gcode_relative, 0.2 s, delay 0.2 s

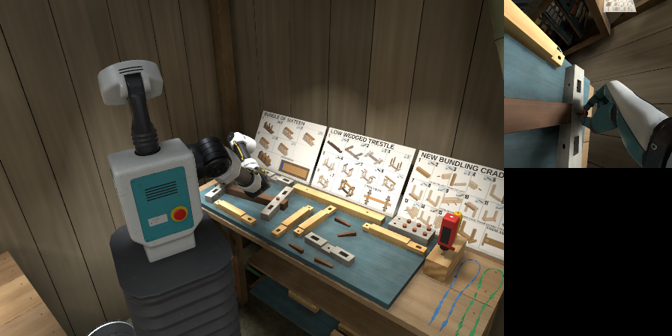R 520 -391 86, 42 1 -91, 1 100 1, 3, tips 15 34 124, 16 59 125, 7 45 63, -10 42 57, -21 42 52. Base. Camera -952 123 960, 80 -37 -47, -45 -89 -7

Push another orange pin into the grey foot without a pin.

G91 G1 X-0.4 Y0.6 Z-4.3 A0.0 B0.0 C0.0 S0.0
M100 (thumb) 1.5 0.8 -0.4
